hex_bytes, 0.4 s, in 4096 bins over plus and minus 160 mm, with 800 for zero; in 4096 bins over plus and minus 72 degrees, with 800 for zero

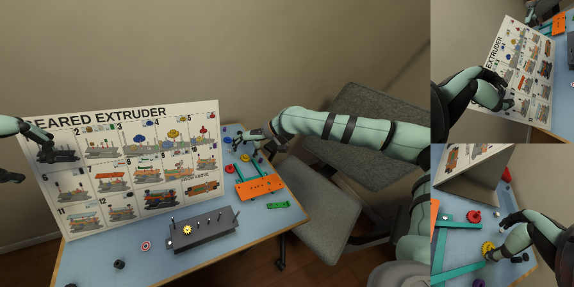R 158 427 391, 0 100 0, -93 0 38, 62, tips 13 1 105, 20 74 106, 5 77 105. L -261 228 145, 0 100 1, -35 1 -94, 28, tips 13 -19 104, 20 -60 106, 5 -60 105. Base. Head -21 29. Camera 482, 8 71 70, 99 -11 0

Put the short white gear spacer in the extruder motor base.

7BC8CA8237FF7FA7A3A1680089A8038007968017FF750801800800800800800800A68800800800800800800800800800800800800800800
